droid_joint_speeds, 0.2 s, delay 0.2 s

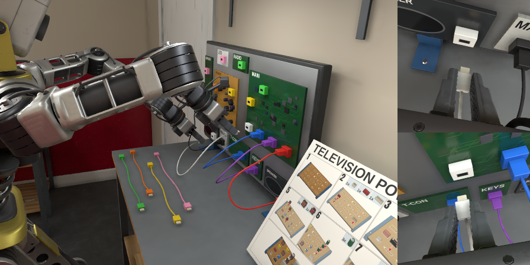R joints 115 29 -118 98 -118 65 -89, 593 -147 198, 70 -14 -70, -20 -98 0, 17. L joints 99 22 -125 82 -128 36 -101, 642 99 73, 69 -14 -71, -20 -98 0, 17. Torso joints 389. Base. Camera 21 -874 524, 50 79 -35, 85 -53 1

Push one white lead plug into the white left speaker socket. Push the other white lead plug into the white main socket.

[0.02, 0.10, 0.03, -0.13, 0.13, -0.18, -0.36, 1.00, -0.08, -0.04, 0.23, -0.33, 0.55, 0.11, -0.67, 1.00, 0.001, 0.000, 0.000, 0.00]
